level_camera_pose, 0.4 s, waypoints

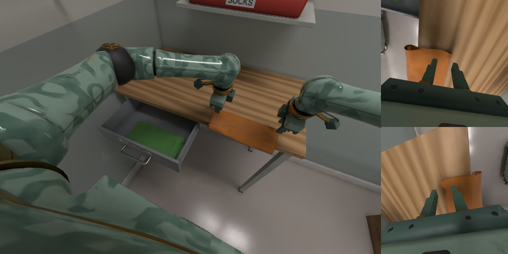R 343 445 322, 11 97 23, -42 26 -87, 33. L 121 444 424, 11 97 22, 42 -25 87, 33. Base. Head 26 54. Camera 1301, 0 81 58, 100 0 0
R586611331511597523458526413033 L530611356511597522542475587033 B500500500 E500500

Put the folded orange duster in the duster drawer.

R582607326518592536461540417043 L529607351517592537539460583043
